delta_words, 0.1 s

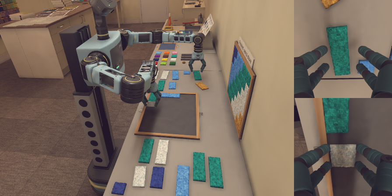R -22 657 993, 0 100 -1, 98 0 -19, 43, tips 19 -29 131, 19 30 131, -19 30 131, -19 -29 131. L 315 647 1378, -1 100 0, -98 -1 20, 52, tips 19 34 131, 19 -34 131, -19 -34 131, -19 34 131. Base. Camera 711, -4 53 85, 100 7 0

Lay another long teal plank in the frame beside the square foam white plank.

R left 5 down 8 away 14 tipaway 0 close 15t500503499i500493499m500493499r500507499 L right 11 up 1 away 11 ccw 6 tipright 1 close 1t500500500i500501500m500501500r500500500 B500500500
